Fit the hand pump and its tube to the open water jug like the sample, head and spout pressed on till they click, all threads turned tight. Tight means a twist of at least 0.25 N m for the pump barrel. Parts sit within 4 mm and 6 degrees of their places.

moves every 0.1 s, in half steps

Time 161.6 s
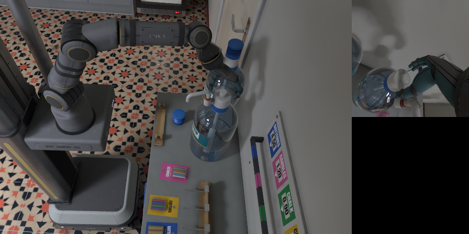C554 R547664393499600498593500462069t512498604i520580605m506580605e444618393

R502544496
R501528498
hold
R500504500
R500502500
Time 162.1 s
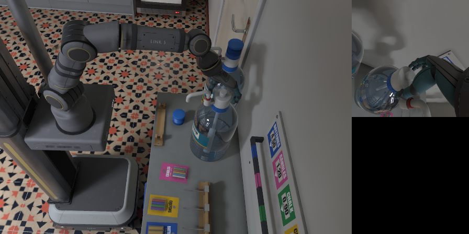C554 R547669393499600500592501462069t512498604i520580605m506580605e444618393

hold
hold
Rt500506500i500495500m500495500
hold
Rt500506500i500495500m500495500
Rt500506500i500495500m500495500
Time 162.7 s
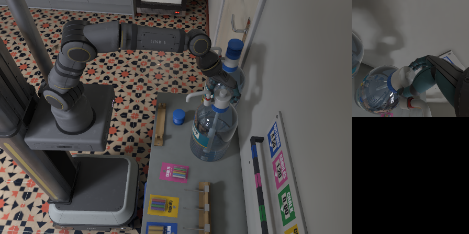C554 R547669393499600500592501462058t512504604i520575605m506575605e444618393

Rt500505500i500495500m500495500
Rt500505500i500495500m500495500
Rt500501500i500499500m500499500
Rt501511499i500495500m500495499
Rt501523497i499489499m499490498
Rt502531494i499484499m499485497
R501498498500508500500
R501498498501520498500t502531493i499483498m500483496
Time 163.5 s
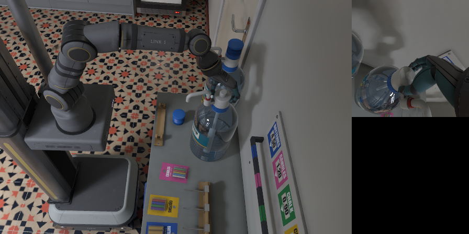C554 R547669393499600500592501460049t512509605i521571606m505571605e444618393

R501500498501532498500
R501500498500534500500
R501500498500534500500
R501500498500530500500
R499500497498528499500
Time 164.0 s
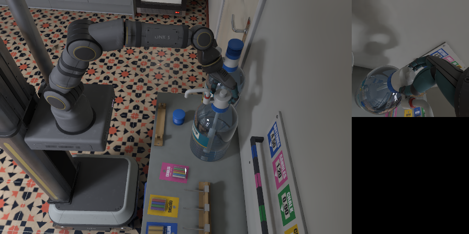C554 R547669394500600501581501441049t510509604i521570605m506571605e446619395

R499500497498526499500t506531493i497484498
R499500497500526500500
R499500497500526500500
R499500497500526500500
R499498497500526500500
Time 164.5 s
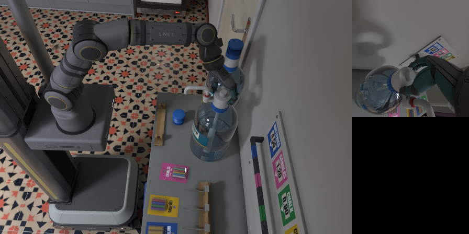C554 R547669394500600500570500428049t509509604i521570605m506571605e449621397

R499498497500524500500t508531493
R499498497500520500500t510531493
R499498497500498500500
Rt512532493
hold
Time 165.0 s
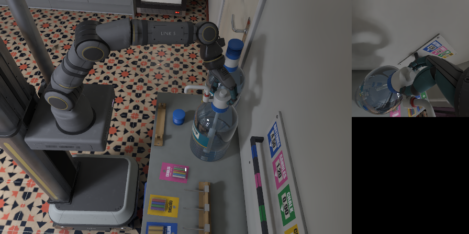C554 R547669394500600501567501426048t509509604i522570605m506571605e450621397

Rt512532492i496484498
hold
Rt510528494i497486498m499486497
R501500498t504512499i499494499m499494499
Rt500499500i501500500m500501500
Rt500499500i500501500
Rt501499500i500502500m500502500
R500498500t501499500i499502500m500502500
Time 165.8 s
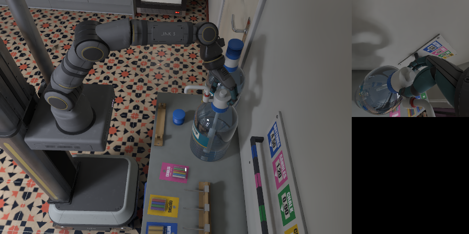C554 R547669393500600501567501426053t509506604i522571605m506572605e450621397

R500496500t501496500i500505500m500504500
R498482499t502489499i499509500m500509500
R497466501t502489500i499510500m500510500
R489448515t502493500i499506500m500506500
R475436535498500499500t502498500i499502500m499501500
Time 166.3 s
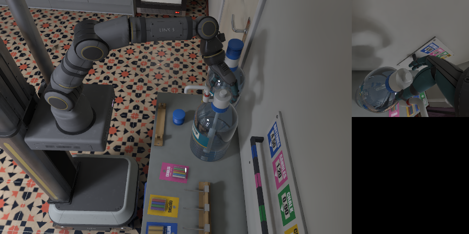C554 R546663395500600501567500426075t511495604i521583605m506583605e450621398

R453450565496502498500t501501500
R434476589t501501500
R424518600496502498500
R423554597
R430588582498502499500
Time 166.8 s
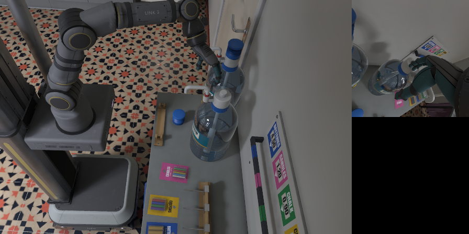C554 R533663412501600498566498425073t513496604i520582605m505582605e441616402

R438608569
R448624553
R454632543
R459638532502502501500
R464642527
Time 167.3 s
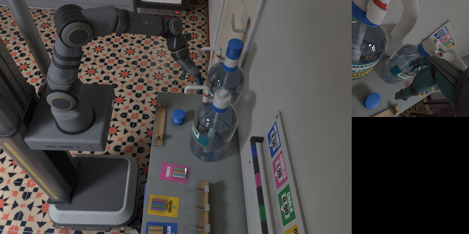C554 R523689422502600498565497424073t513496604i520582605m505582605e438615405

R468644523504502502500
R469644519
R474640514e557530510
R477634512502500501500
R481622509504500502500
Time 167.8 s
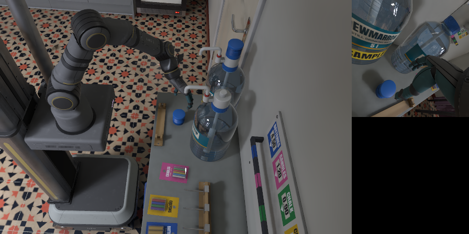C554 R518717426501600499565499424073t513496604i520582605m505582605e448620408

R484610506
R489592506
R492576503
R497550501
hold
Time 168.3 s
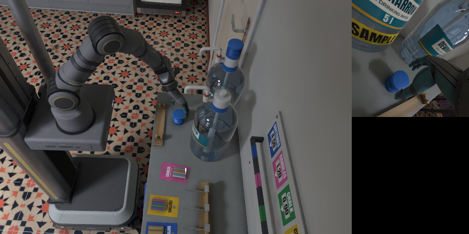C554 R516734427500600500565500424073t513496604i520582605m505582605e457627411

hold
hold
hold
R502512496
R502526495499498502500
R502538495
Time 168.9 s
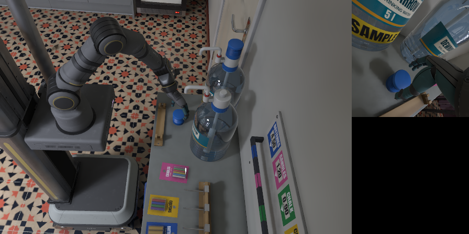C554 R516736426500600500565500424073t513496604i520582605m505582605e458629412

R502540496
R499536497
R501528498
R499518497
hold
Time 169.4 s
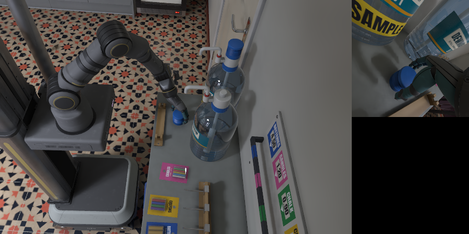C554 R516742426500600500565500424073t513496604i520582605m505582605e462632413

hold
R500500500
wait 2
Rt500506500i500495500m500495500
hold
Rt500506500i500496500m500495500
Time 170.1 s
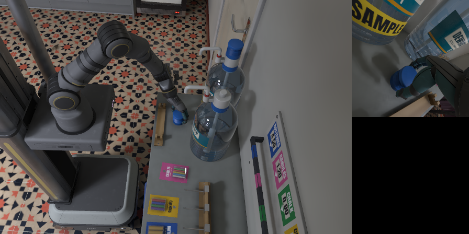C554 R516743426500600500565500424065t513501604i520578606m505578605e462633414

Rt500505500i500496500m500495500
Rt500506500i500496500m500495500
Ri500496500m500495500
Rt500505500i500496500m500495500
Rt500505500i500496500m500495500
Rt499500500i500495500m500495500
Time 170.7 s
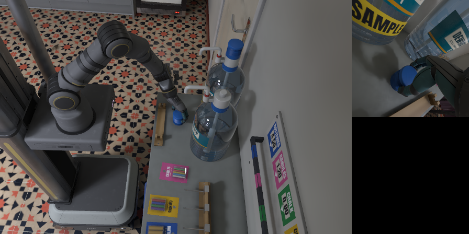C554 R516743426500600500565500424050t513508604i520571605m505570605e462633414

Rt500499500m501500500
Rt500506500i500499500m500498500
Rt501516499i499497500m500495499
Rt502524497i499492500m500490498
Rt502523496i499490499m500489497
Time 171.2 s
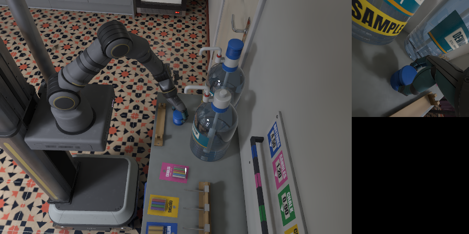C554 R516743426500600500565500424047t513510605i520571606m505570605e462633414

R501490498t501523496i499488499m500487497
R501472498t501522496
R505444498
R512416499
R519392497500498500500
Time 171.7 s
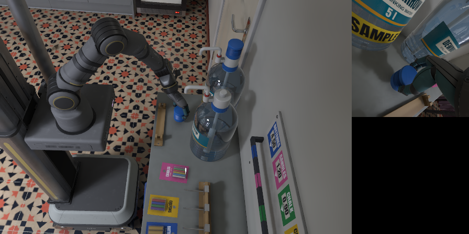C554 R517734426500600500565500424047t513510605i520570606m505569605e459629412

R526374496500496500500
R533364495
R536360494499496497500
R538358493499496497500
R539358491501494498500
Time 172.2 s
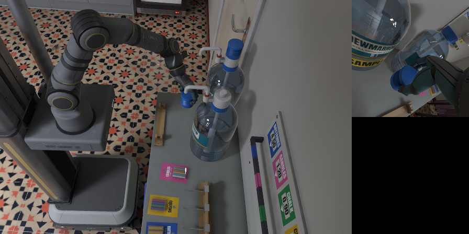C554 R523710426501600500567499426047t513510605i520570606m505569605e448620407

R543358488
R544360485500496500500
R546362477500496500500
R548364471500496500500
R550366463500496500500e506502483
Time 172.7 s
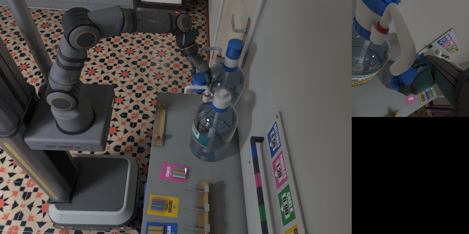C554 R533679422501600500570499428047t513510605i520570606m505569605e443617405

R551370455500496500500
R550376442500496500500
R549386426500496500500
R544400412500496500500
R538418405500496500500
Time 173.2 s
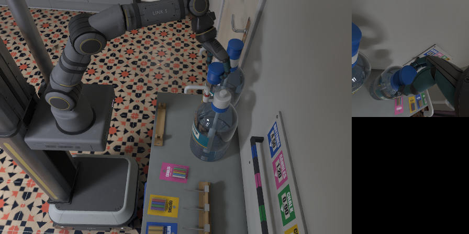C554 R542657411501600500571500430047t513510605i520570606m505569605e447619402

R532440405
R526462409499498502500
R520486426
R512510448
R506522472
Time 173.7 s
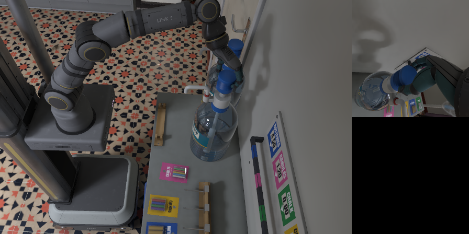C554 R547650395500600500572500431047t513510605i520570606m505569605e451622398

hold
hold
R501502498
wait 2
R500502500t502532491i499484498m500483496
R500506500501500503500t502536489i498482497m500481495
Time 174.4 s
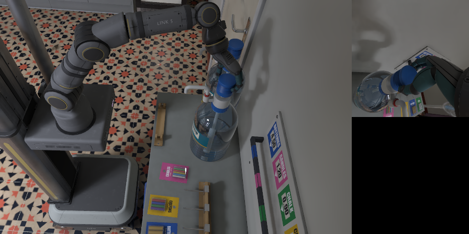C554 R547653393500600500572500431047t513511605i520570606m505570605e450621397

R500508500t503537488i498480496m500480494
R501510498
R501512498
R501514498
R498514499
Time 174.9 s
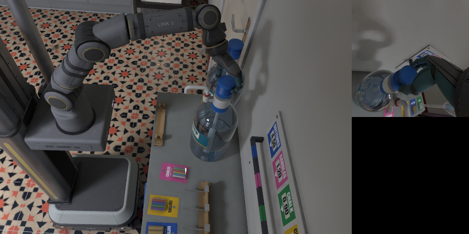C554 R547655393499600500573501431046t513511605i521570605m505569605e451622397

R498514499
R501514498
R501516498
R501518498
R501520498
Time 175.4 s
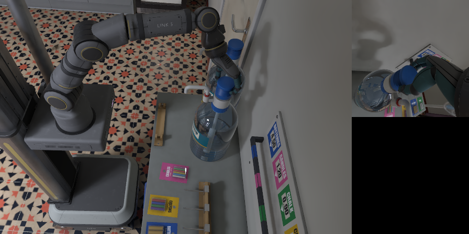C554 R547656393499600500572501431046t513511604i521569605m505569605e450621397

R503522499
R503524499
R503528499
R503530499
R503534499
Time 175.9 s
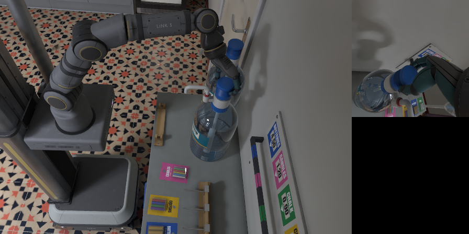C554 R547657393500600500573500431046t513510604i521569605m505569604e450621397

R503536499
R503530499
hold
hold
R503520499
R503512499
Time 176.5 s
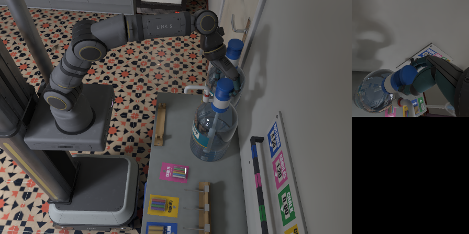C554 R547658393500600500573500431046t513511604i521569605m505569604e450621397

R503506499
R503500499
R501498498
R501494498
hold
hold
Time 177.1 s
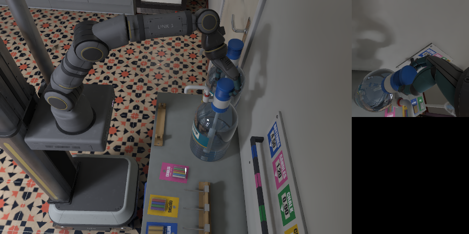C554 R547658393499600500572501431046t513510604i521569605m505569605e450621397

hold
Rt502529493i498486499m500486497
R501498498t500510499i499495500m500495499
Rt500499500i500501500m500501500
R501496498t500499500m500501500
Rt500499500i500502500m500502500
R500492500t500499500i500502500m500502500
R500482500t500495499i500505500m500505500
R498468499t500490499i500510500m500510500
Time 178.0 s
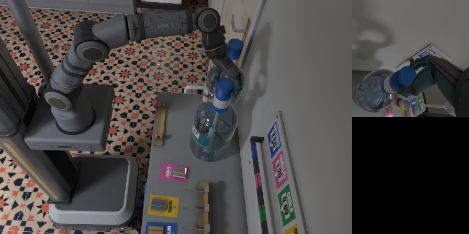C554 R547656393499600500572501431054t513506604i521573605m505572605e450621397

R494446499t500491500m500510500
R482432501t500495500i499504500m500505500
R451430502
R421440504t500501500m500499500
R399452505
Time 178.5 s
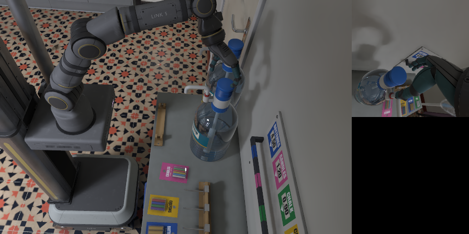C554 R541645394499600500573501431070t513498604i520581605m505581605e446619398

R395462505
R401472506
R412478504
R428482505
R442484502
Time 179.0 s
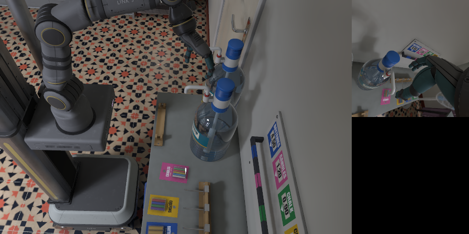C554 R522639395499600500573501431069t513499604i520580605m505580605e426612401

R462490501
hold
hold
hold
R501498498
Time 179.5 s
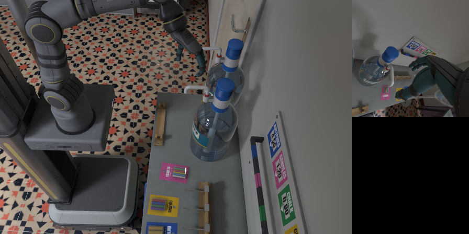C554 R517637395499600500572501431069t513499604i520580605m505580605e422612402

hold
hold
hold
hold
hold
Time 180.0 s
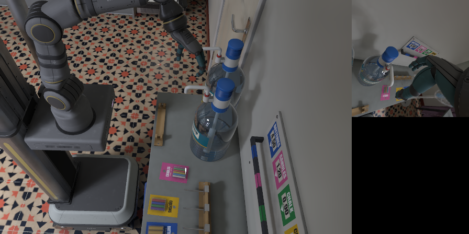C554 R517637395499600500572501431069t513499604i520580605m505580605e422612402

done
